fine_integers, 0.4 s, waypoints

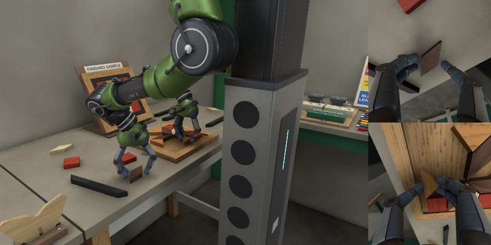R 208 -90 38, 2 -2 -100, 100 -1 2, 22, tips 0 -20 145, 12 19 147, -12 19 147. L 195 181 23, 0 0 -100, -70 -72 0, 45, tips 0 32 146, 12 -31 147, -12 -31 146. Base. Camera -352 642 426, 58 -74 -34, -79 -61 -1
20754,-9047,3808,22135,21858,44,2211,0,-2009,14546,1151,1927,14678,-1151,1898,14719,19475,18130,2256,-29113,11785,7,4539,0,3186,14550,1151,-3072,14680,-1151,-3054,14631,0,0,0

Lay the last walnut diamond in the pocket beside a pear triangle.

20772,-9061,3315,22143,21854,60,738,0,-1759,14496,1152,1727,14628,-1151,1648,14669,19518,18133,2170,-29110,11790,-2,3540,0,2387,14550,1151,-2223,14680,-1151,-2304,14631,-21,-12,0
